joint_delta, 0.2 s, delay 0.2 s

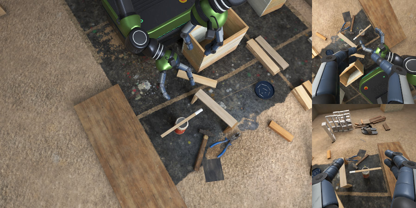R joints 13 3 67 76 -50 13, 634 -242 455, 86 -5 -51, -5 -100 1, 97, tips 0 -58 145, 12 56 147, -12 56 147. L joints -30 44 58 42 -98 80, 614 -182 668, 16 -14 -98, -68 -73 0, 33, tips 0 26 145, 12 -24 147, -12 -24 147. Torso joints 356. Camera 847 -480 1233, -26 16 -95, 53 85 0

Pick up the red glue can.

R493507488523515488501t500500500i500500500m500500500 L499521471499504496501t500500500i500500500m500500500
